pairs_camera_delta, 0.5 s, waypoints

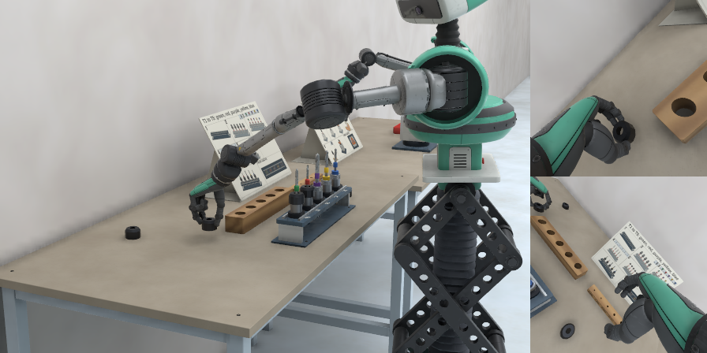R 225 -195 2490, 0 97 23, -99 -2 11, 58, tips 15 10 124, 24 83 125, 6 83 125, -10 40 66, -22 40 59. L -154 119 2086, 0 97 24, 83 13 -54, 35, tips 15 -21 124, 24 -71 125, 5 -71 125, -10 -40 61, -21 -40 55. Base. Camera 1473, 0 -97 -24

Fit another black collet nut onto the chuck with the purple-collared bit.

R: position x=+1 y=-1 z=+0 grip=+1 thumb thumb_x=+0 thumb_y=+0 thumb_z=+0 index index_x=+0 index_y=+0 index_z=+0 middle middle_x=+0 middle_y=+0 middle_z=+0 ring ring_x=+0 ring_y=+1 ring_z=+0 little little_x=+0 little_y=+0 little_z=+0 | L: position x=+92 y=-81 z=+23 rotation rx=+0.2 ry=-13.2 rz=-3.4 grip=-15 thumb thumb_x=+2 thumb_y=-26 thumb_z=-7 index index_x=-2 index_y=+13 index_z=-3 middle middle_x=+0 middle_y=+13 middle_z=-4 ring ring_x=+0 ring_y=-1 ring_z=-4 little little_x=+0 little_y=-1 little_z=-4 | base forward=+0 left=+0 turn_left=+0.0
